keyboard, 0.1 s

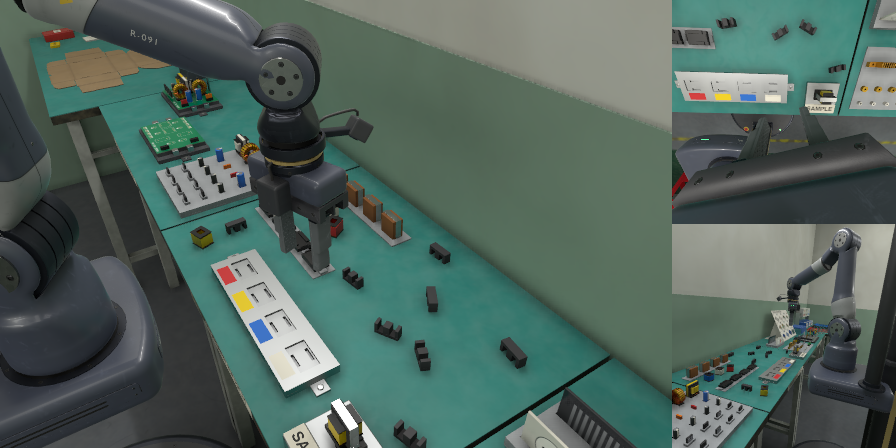R -56 380 486, 0 100 -1, 75 -1 -67, 46. Base. Camera 618, -3 58 82, 100 5 0

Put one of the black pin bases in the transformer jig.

> a3 f9 w19 q4
